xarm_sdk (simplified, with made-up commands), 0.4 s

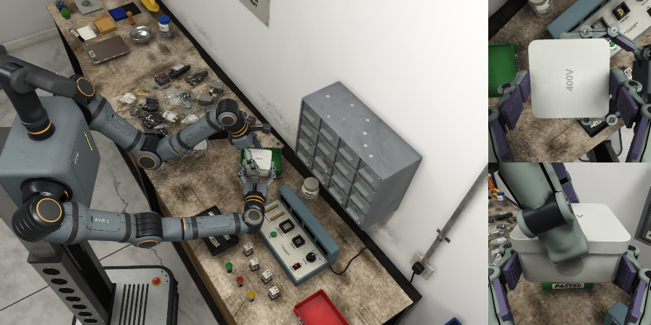R 634 142 296, 13 99 -2, 99 -13 -1, 82. L 631 141 330, 41 -6 -91, -13 -99 1, 84. Camera 568 -803 1524, 1 61 -79, 100 -3 -1
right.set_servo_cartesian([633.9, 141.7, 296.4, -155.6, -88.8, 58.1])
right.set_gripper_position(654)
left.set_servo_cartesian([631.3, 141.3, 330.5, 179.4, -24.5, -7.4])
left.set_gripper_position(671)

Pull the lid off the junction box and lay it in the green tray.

right.set_servo_cartesian([634.3, 142.2, 296.7, -156.1, -88.8, 58.5])
right.set_gripper_position(529)
left.set_servo_cartesian([630.9, 141.7, 339.0, 179.3, -24.4, -7.3])
left.set_gripper_position(566)
